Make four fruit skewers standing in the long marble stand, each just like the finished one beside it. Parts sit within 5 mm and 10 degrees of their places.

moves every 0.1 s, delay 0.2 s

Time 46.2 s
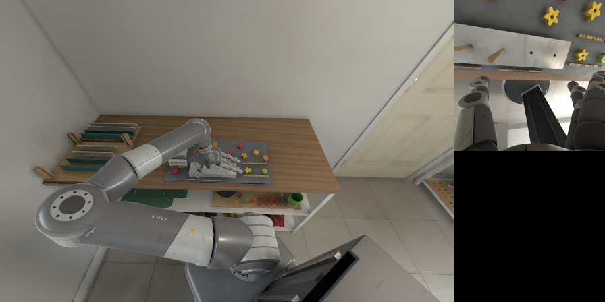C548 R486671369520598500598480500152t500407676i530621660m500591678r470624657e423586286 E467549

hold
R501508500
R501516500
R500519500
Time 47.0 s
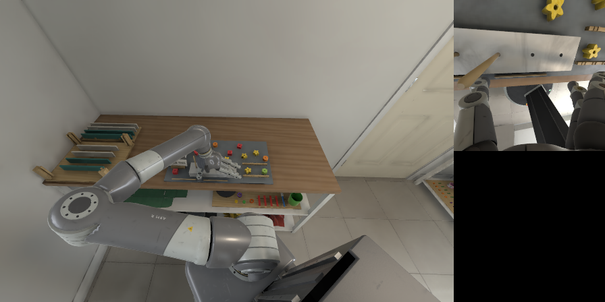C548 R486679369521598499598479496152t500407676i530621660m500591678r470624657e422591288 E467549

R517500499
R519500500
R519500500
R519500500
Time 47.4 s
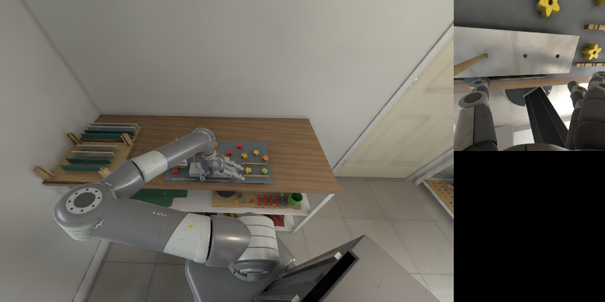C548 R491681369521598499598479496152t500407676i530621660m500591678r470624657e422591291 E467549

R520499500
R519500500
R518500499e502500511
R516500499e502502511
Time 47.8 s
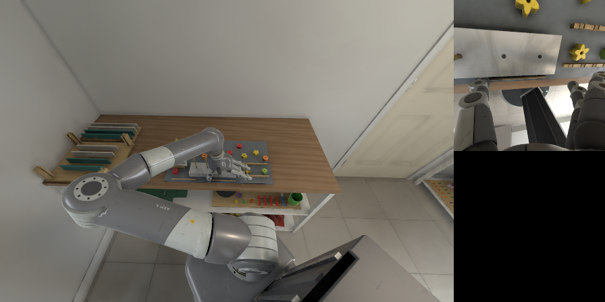C548 R500681369521598499598479496152t500407676i530621660m500591678r470624657e423589297 E467549

R514499500
R509496500
R504492500
R498482500
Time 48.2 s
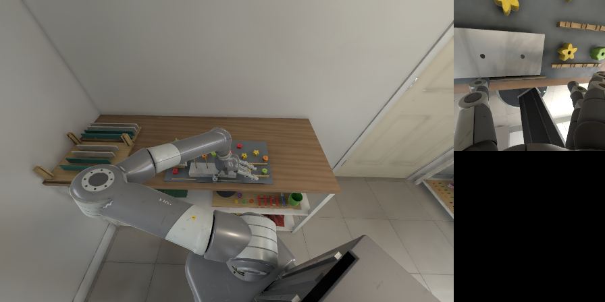C548 R507681369521598499598479496152t500407676i530621660m500591678r470624657e425589302 E467549

R494474500
R494475500
R496482500
R498490501
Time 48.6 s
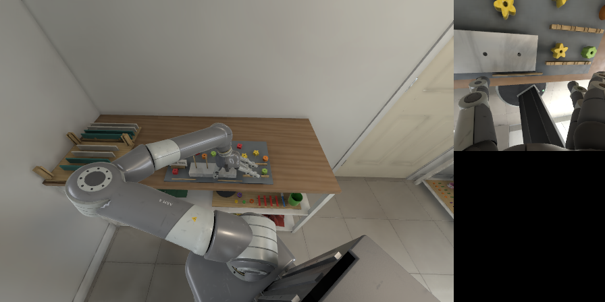C548 R506673369521598499598479495152t500407676i530621660m500591678r470624657e426583298 E467549

hold
hold
hold
R500493500500497500500
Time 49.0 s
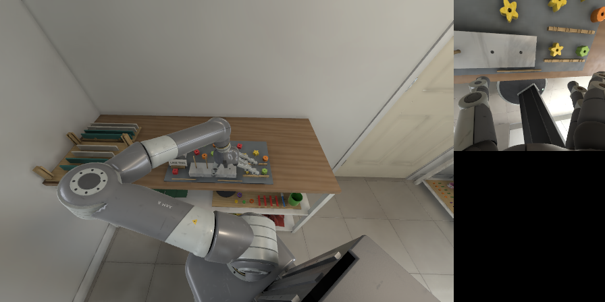C548 R505669369521598499598479496152t500407676i530621660m500591678r470624657e426582297 E467549

R500485500500494500500
R499475499500489499500
R499467500500485498500
R496465502500483498500e509478479
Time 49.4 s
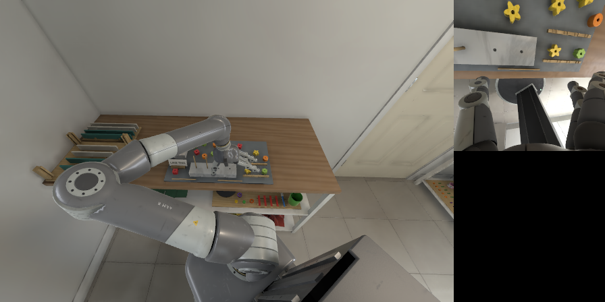C548 R505663369522598501598478505152t500407676i530621660m500591678r470624657e428576294 E467549

R493467504500482499500e509480479
R488472506500482499500e509482479
R484476508500482498500e509484481
R480482511500482498500
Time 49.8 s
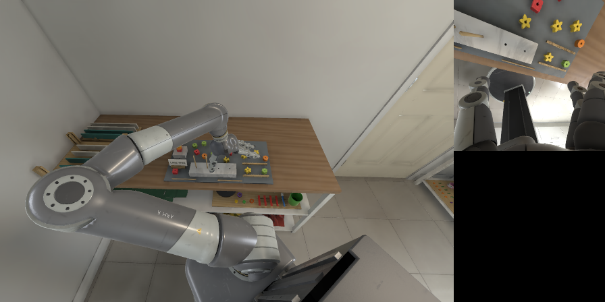C548 R502648371522597508592476531152t500407676i530621660m500591678r470624657e432567284 E467549

R476486513501482498500
R472492515501482499500
R468496517501481499500
R467499518501482499500
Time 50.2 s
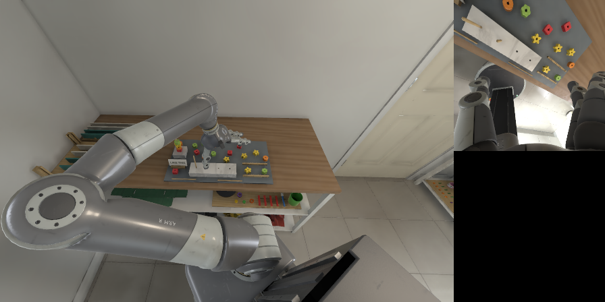C548 R492641376522596515579474555152t500407676i530621660m500591678r470624657e435562278 E467549

R466500518501482499500
R467502518502481499500
R470505517502481500500
R473510514502482500500
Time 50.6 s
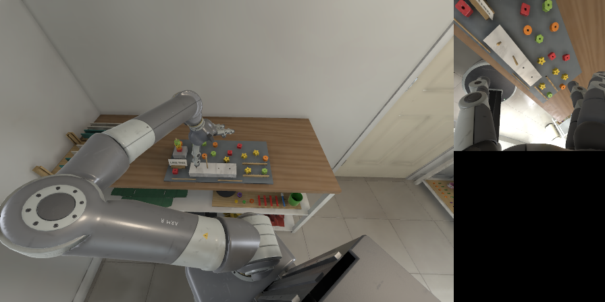C548 R479641384519596521563472572152t500407676i530621660m500591678r470624657e436560276 E467549

R477514512502482500500
R482520510502482500500e503496504
R487524508502482500500e503495506
R491530505502482500500e506492508
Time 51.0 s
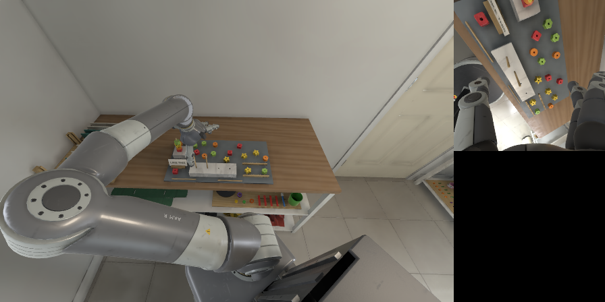C548 R466648391513595528537469588152t500407676i530621660m500591678r470624657e438558277 E467549

R495533503502483501500e508490512
R498532502502485501500
R501529500502487500500
R502522499501491500500
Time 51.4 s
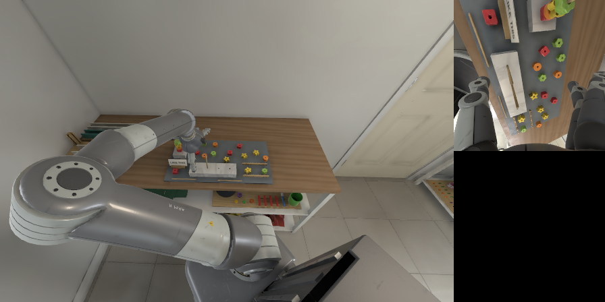C548 R463661393505594533513467593152t500407676i530621660m500591678r470624657e440554282 E467549

R502514499501494500500
R501507499
hold
hold
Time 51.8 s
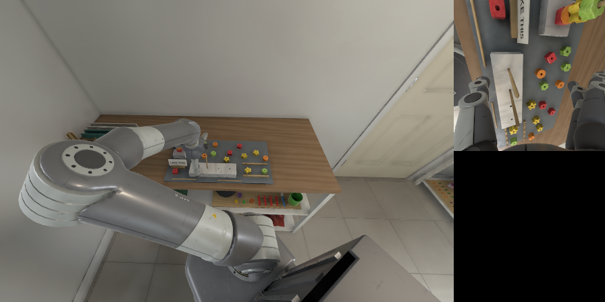C548 R463668392502594534503465594152t500407676i530621660m500591678r470624657e443552286 E467549

hold
R500509500
R500517500
R501519500
R501517500
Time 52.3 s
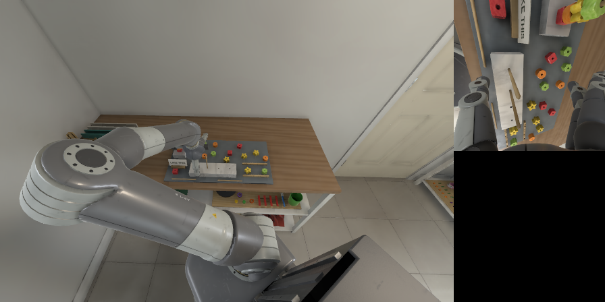C548 R463671392502594534503466594152t500407676i530621660m500591678r470624657e442553288 E467549

R499514500
R495509500
R489504500
R484501501
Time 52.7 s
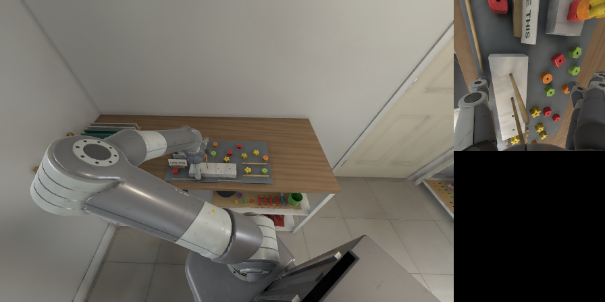C548 R463678392502594534503466594152t500407676i530621660m500591678r470624657e440556291 E467549

R484500501e493508494
R488500500e495506495
R493496500e498502496
R498491500e501498495
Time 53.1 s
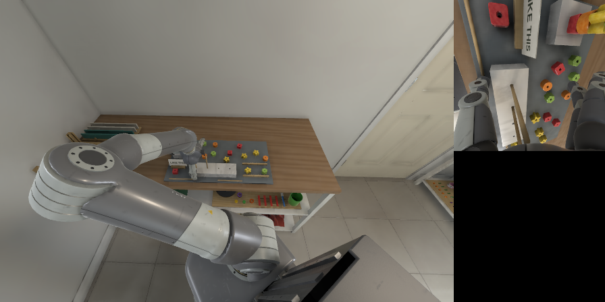C548 R457678393502594534503466594152t500407676i530621660m500591678r470624657e438559289 E467549

R502482500e506492493
R505474500e509488491
R507475500e509489492
R505482500e506493494
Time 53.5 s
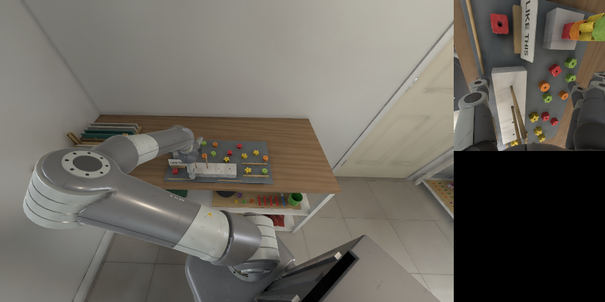C548 R456674393502594534503466594152t500407676i530621660m500591678r470624657e439557286 E467549

R502490501e503497497
Re501499500
R501500500
hold
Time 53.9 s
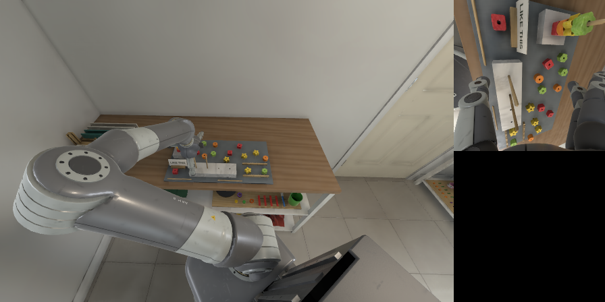C548 R458666393501594535503465594152t500407676i530621660m500591678r470624657e442553284 E467549

hold
hold
R500490500t500509500i500503497m500491500
R500477500500499500500t500512500m500487500e505494491
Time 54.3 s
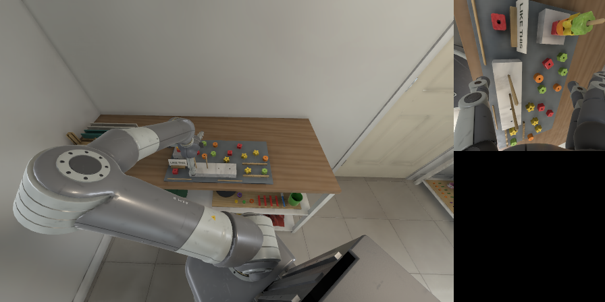C548 R458666393502594534503465594152t500407676i530621660m500591678r470624657e442553284 E467549

R499464499499497501500t500511500m500488500e512487488
R499458498499493500500t500509499m500488500e519481488
R499468498498488500500t500508499m500488500e523478495
R499482497498483500500t500507499m500488500
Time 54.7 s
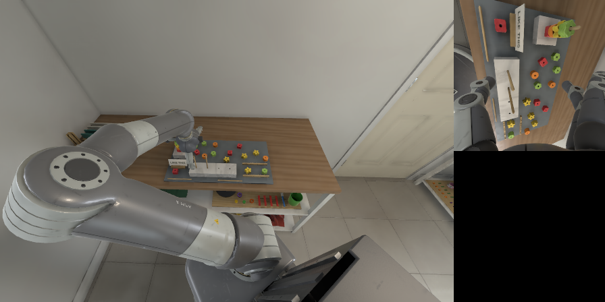C548 R458654392500594534500466594136t500419676i530620661m500578678r470624657e445550280 E467549

R499493497498482499500t500507500m500488500
R498497496498482499500t500507500m500488500
R497499495498481499500t500508500m500488500
R498499496498481500500t500509500m500488500
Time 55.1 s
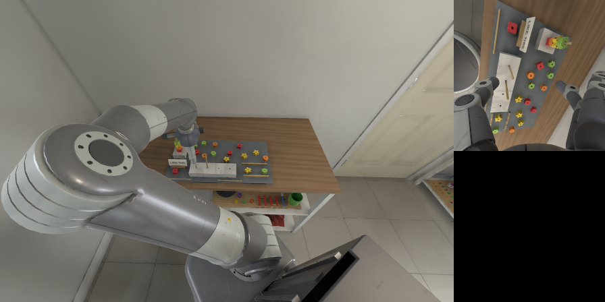C548 R457647391493595531477469592113t500427676i530620661m500563678r470624657e456540280 E467549

R499499496497482500500t500509500m500488499
R499498496498482499500t500509500m500488494
R497498496498481499500t500509500m500488488
R497498496498481499500t500510500m500487484e513494510
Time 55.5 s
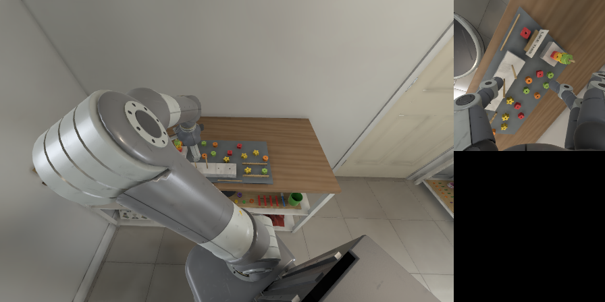C548 R456646388485596524448472581086t500437676i530620661m500546676r470624657e469532286 E467549

R498499497498482498500t500510500m500489488
R498499496498482498500t500510499m500490493
R498499496499482499500t500511493m500490498
R498498496499482499500t500512488m500488499
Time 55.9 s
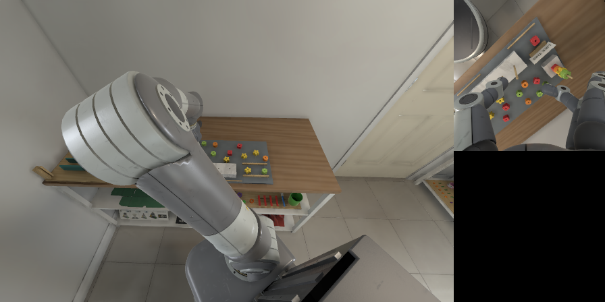C548 R454646387482597517428475565063t500446676i530620661m500533661r470624657e473530289 E467549

R497498496499481498500t500512484m500489500
R497499496498481498500t500512487m500495500
R498499496499482498500t500510492m500496500
R498498496499482498500t500507497e501500505
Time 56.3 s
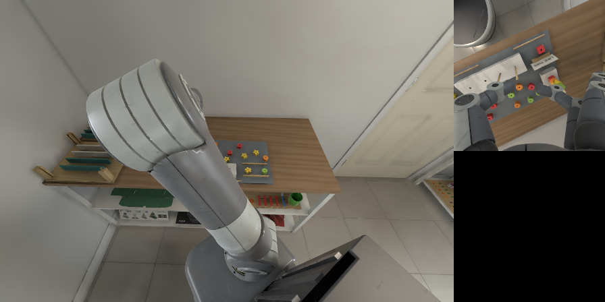C548 R453645385481598510412478542035t500462663i530620661m500520660r470624657e477528293 E467549

R497498495499482498500t500506500e499501505
R497500496499482498500t500505501e500501505
R498499497500482498500t500507501e501501505
R498498496500482498500t500506500
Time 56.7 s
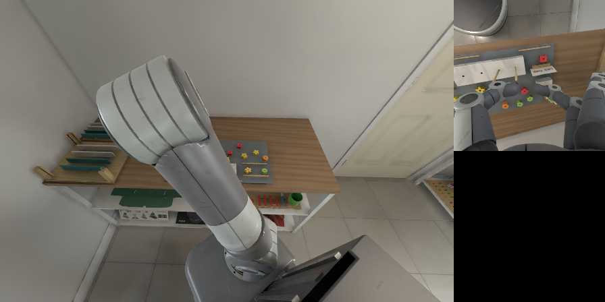C548 R452645383482598503403482516024t500470658i530620661m500518660r470624657e479528295 E467549

R497499495500481498500t500506500
R497499496500481498500t500505500
R497498496500482498500t500501499m500498499
R497498496500482498500t500502498i500501499m500495498r500494505
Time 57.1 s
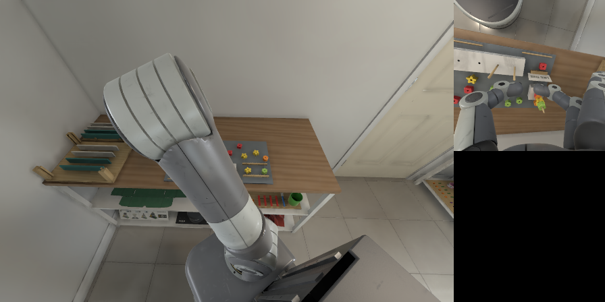C548 R451644381485599498402485484017t500478658i530620661m500518660r470624657e479528297 E467549

R497499495500481498500t500500499i500504496m500499499r500501500
R497499496501481498500t500502499i500502498m500497499r500497502
R497499496501482498500t500501501i500505496m500503501r500503497e499500499
R497498495501482498500e498500499
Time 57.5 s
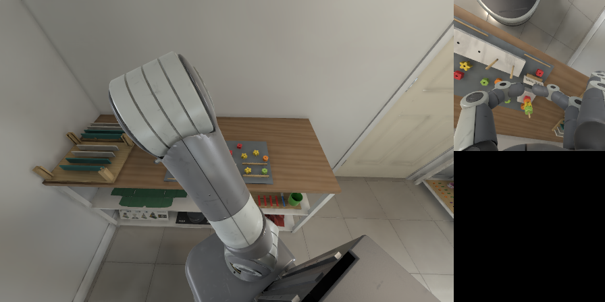C548 R450644379489599495409488460013t500479657i530619662m500515659r470622659e480528298 E467549

R497499495501482498500t500501501r500503498e500500499
R497499496501482499500i500504496
R498499496501481499500i500503497
R497498495501481498500i500503497
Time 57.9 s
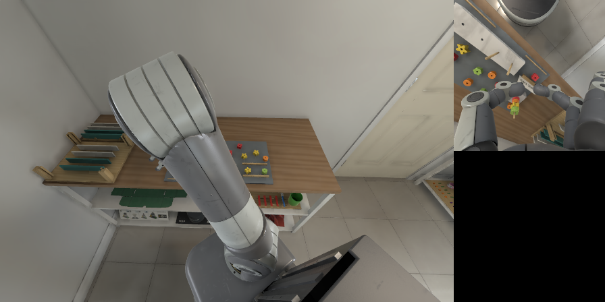C548 R448643377493600494426491434014t500480658i530622659m500517660r470626656e481528298 E467549

R497498495502482498500i500504496
R497499495502482499500
R497499495502481499500
R497499495502481499500i500505496
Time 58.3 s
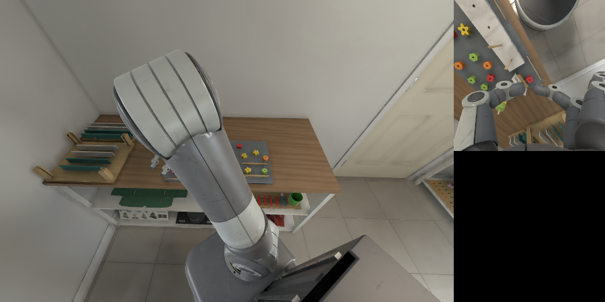C548 R447642375497600495445494417014t500480658i530622660m500517660r470625657e482527297 E467549

R497499495501482499500
R498499495501482499500i500503497
R498503496502482500500
R498511495502483500500e498500498
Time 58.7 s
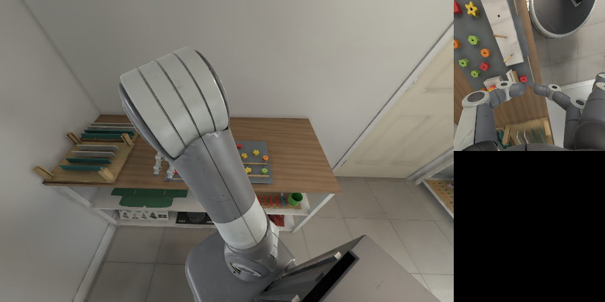C548 R446642373499600497471497404014t500480658i530625657m500517660r470625657e484526296 E467549

R498528497502487500500
R498545498501492500500e484509514
R500553499500496500500e486511524
R501553500e489512530
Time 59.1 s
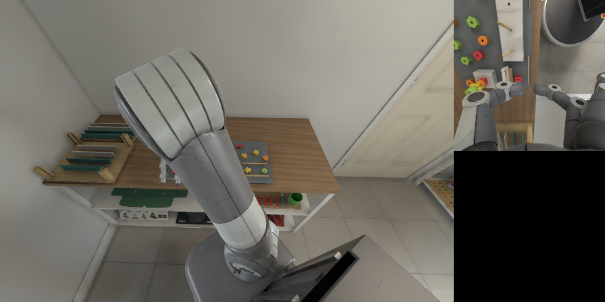C548 R445651371500600500493500400014t500480658i530625656m500517660r470625657e483527297 E467549

R501549500e492512531
R500544500e495513530
R500532500e499510524
R500522499e501507518
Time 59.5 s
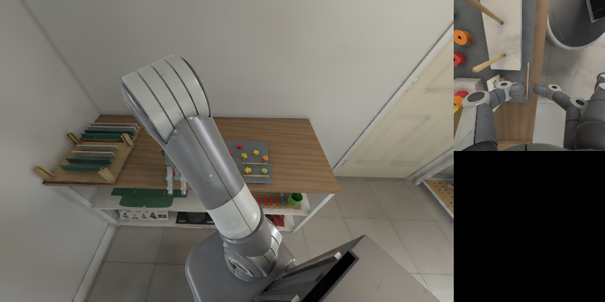C548 R445673371501600499496499400014t500480658i530625656m500517660r470625657e477533309 E467549

R500511500e501503509
Re501501503
hold
hold
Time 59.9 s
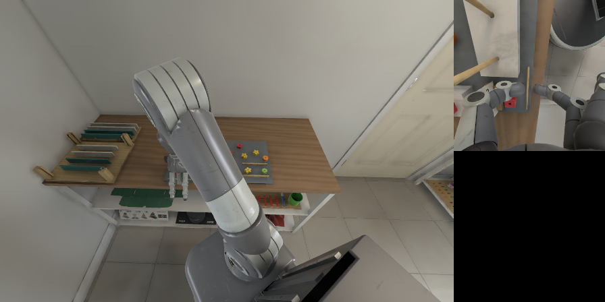C548 R445682371500600500496500400014t500480658i530625656m500517660r470625657e476536317 E467549

R500508499
R500516499e496507511
R500519500e498508514
R501517500e498507512
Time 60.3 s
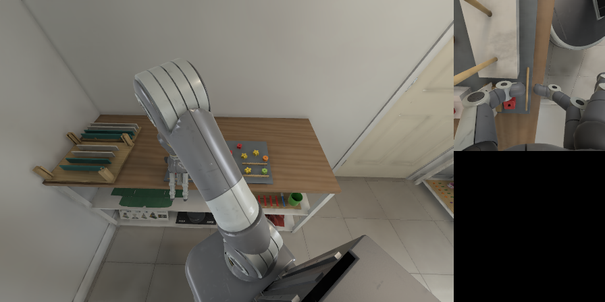C548 R445684371500600500495500400014t500480658i530625656m500517660r470625657e476537318 E467549

R501513500e497506508
R499509500e497504505
hold
R500502499
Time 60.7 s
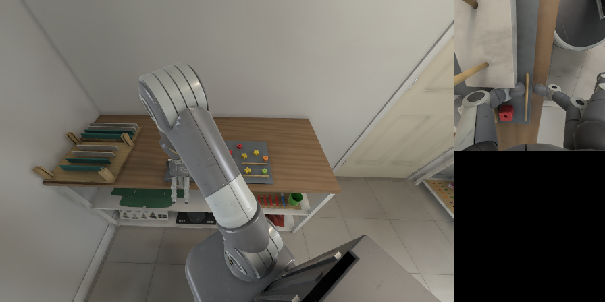C548 R445691371500600500495500400013t500481657i530625656m500517660r470625657e474540323 E467549

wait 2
Rt500504501m500496500
hold
Rm500495500
Rt500503501m500495500
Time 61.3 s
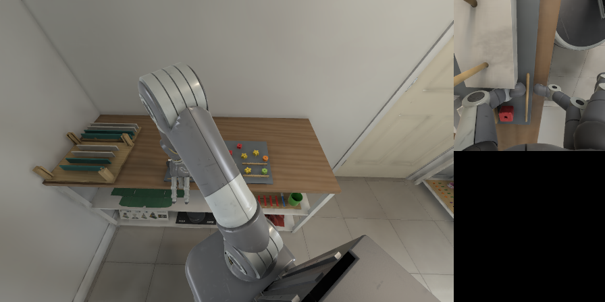C548 R445691371500600500495500400013t500481657i530625656m500517660r470625657e474540323 E467549

Rt500503501m500501500
Rm500501500
Rt500503501
Rt500503501
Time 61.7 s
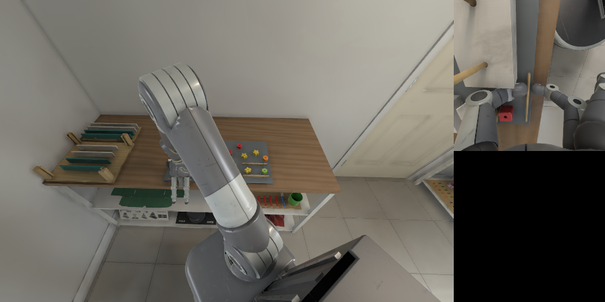C548 R445691371500600500496500400005t500486657i530625656m500514661r470625657e474540323 E467549

Rt500503501
Rt500503501
Rt500499500i500499501m500497498r500499500
Rt500500499i500493506m500494497r500496504
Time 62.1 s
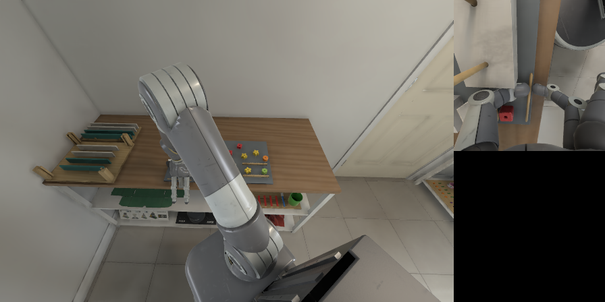C548 R445691371500600500496500400002t500489657i530625656m500515660r470625657e474540323 E467549

R500499499r500493506
R500494500i500493506r500492506
R500487501i500492506r500492506
R501480500t500501500i500492506r500492506
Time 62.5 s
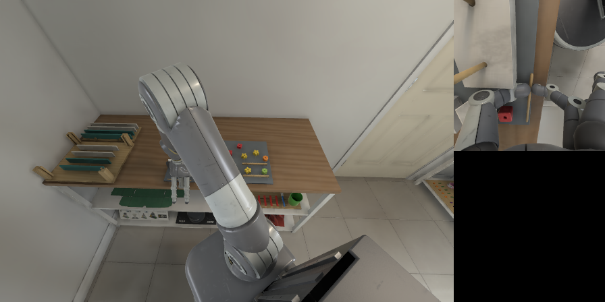C548 R445691371500600500496500400000t500490656i530620660m500513659r470622660e474540323 E467549

R500475500500504498500i500492506m500498500r500492505
R499474500500510495500i500492505r500492505
R498476500499513492500t500502499i500493505r500492505
R499479500498515491500i500495503m500497499r500492504
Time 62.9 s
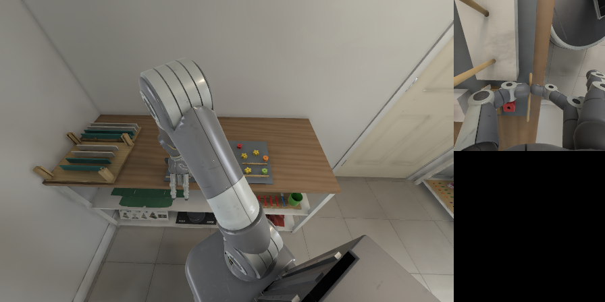C548 R445683371501600500493500400000t500489657i530612667m500511659r470612667e477537318 E467549

R499479501498516491500i500496502r500493504
R499479501497516491500i500499501
R499479501496516491500i500498501
R499480501496516491500i500498501
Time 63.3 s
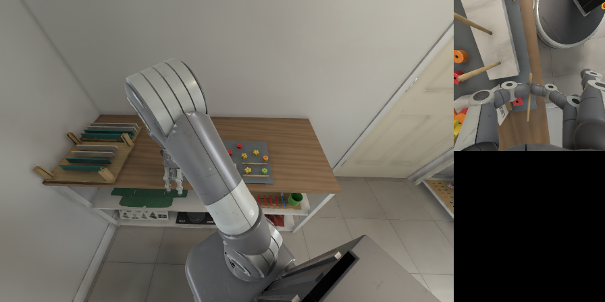C548 R445673371512599496471500404000t500489657i530605672m500511659r470602673e474535313 E467549

R499480501496516491500t500503499i500500499
R499480501495516492500i500499500
R500480502495517493500i500498501e490508505
R502481502494516493500
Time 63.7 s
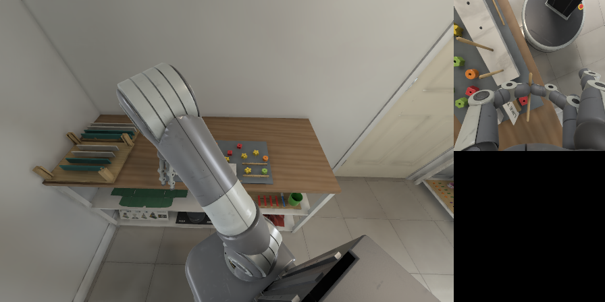C548 R445662371524596485446500416000t500489657i530603672m500511659r470600674e470538314 E467549

R503482502493516493500
R504484503493516493500
R506485504493516494500
R508487504493516494500
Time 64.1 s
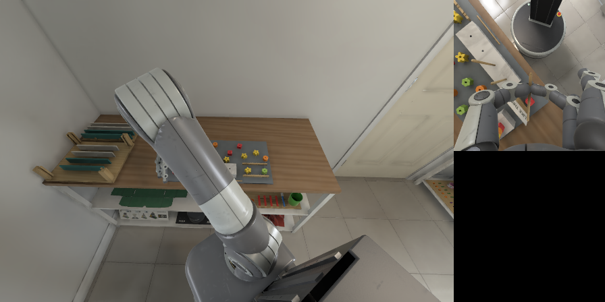C548 R446653371528591470427500432000t500490657i530601674m500511660r470600674e467542318 E467549

R510488504492516495500
R512490505491516495500
R514491506491517496500
R516492506492516496500
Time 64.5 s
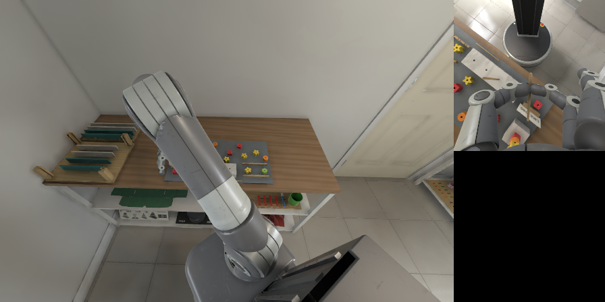C548 R449647373525585454412500452000t500490657i530601674m500511660r470600674e468546325 E467549

R517492506492516497500
R517494506491516498500
R519495507490516498500
R519495506491516498500e510509519
